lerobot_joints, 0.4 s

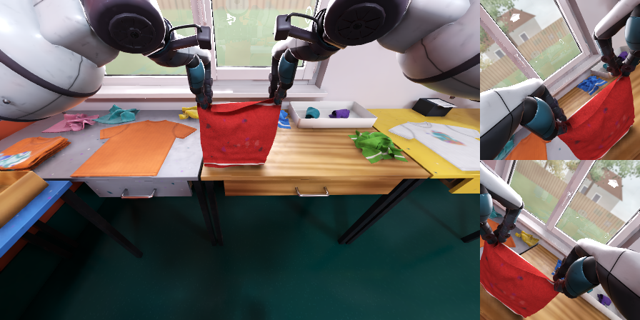R joints 136 52 -76 127 60 -81 67, 706 -100 1061, 26 6 -96, 95 16 27, 0, tips 21 48 154, 31 64 155, 6 62 154. L joints 124 48 -63 127 55 -89 63, 706 97 1051, 26 -4 -96, -95 16 -27, 0, tips 22 -44 154, 30 -63 155, 5 -61 155. Torso joints 265. Base. Head 0 42. Camera 265 0 1220, 74 0 -67, 0 -100 0
{"right_j1.pos": 136.4, "right_j2.pos": 51.6, "right_j3.pos": -76.4, "right_j4.pos": 127.0, "right_j5.pos": 59.8, "right_j6.pos": -80.9, "right_j7.pos": 66.9, "right_grip.pos": 0, "right_thumb_x.pos": 21.1, "right_thumb_y.pos": 48.1, "right_thumb_z.pos": 153.7, "right_index_x.pos": 30.9, "right_index_y.pos": 64.1, "right_index_z.pos": 155.4, "right_middle_x.pos": 5.5, "right_middle_y.pos": 62.3, "right_middle_z.pos": 153.9, "left_j1.pos": 124.0, "left_j2.pos": 48.1, "left_j3.pos": -63.3, "left_j4.pos": 127.4, "left_j5.pos": 55.1, "left_j6.pos": -89.1, "left_j7.pos": 62.9, "left_grip.pos": 0, "left_thumb_x.pos": 21.8, "left_thumb_y.pos": -43.6, "left_thumb_z.pos": 154.1, "left_index_x.pos": 29.5, "left_index_y.pos": -62.8, "left_index_z.pos": 155.0, "left_middle_x.pos": 5.4, "left_middle_y.pos": -61.5, "left_middle_z.pos": 154.9, "t1.pos": 265.1, "forward.pos": 0.0, "left.pos": 0.0, "turn_left.pos": 0.0, "pan.pos": 0.1, "tilt.pos": 41.9}

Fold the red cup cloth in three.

{"right_j1.pos": 139.6, "right_j2.pos": 50.3, "right_j3.pos": -73.5, "right_j4.pos": 124.9, "right_j5.pos": 68.2, "right_j6.pos": -85.7, "right_j7.pos": 64.6, "right_grip.pos": 0, "right_thumb_x.pos": 22.4, "right_thumb_y.pos": 59.7, "right_thumb_z.pos": 149.8, "right_index_x.pos": 29.6, "right_index_y.pos": 53.5, "right_index_z.pos": 151.5, "right_middle_x.pos": 5.6, "right_middle_y.pos": 62.1, "right_middle_z.pos": 153.7, "left_j1.pos": 128.0, "left_j2.pos": 46.4, "left_j3.pos": -60.8, "left_j4.pos": 125.2, "left_j5.pos": 63.7, "left_j6.pos": -94.4, "left_j7.pos": 61.7, "left_grip.pos": 0, "left_thumb_x.pos": 22.8, "left_thumb_y.pos": -57.1, "left_thumb_z.pos": 150.3, "left_index_x.pos": 29.0, "left_index_y.pos": -53.9, "left_index_z.pos": 152.0, "left_middle_x.pos": 6.0, "left_middle_y.pos": -56.9, "left_middle_z.pos": 152.4, "t1.pos": 266.9, "forward.pos": 0.0, "left.pos": 0.1, "turn_left.pos": 0.0, "pan.pos": 0.0, "tilt.pos": 42.0}
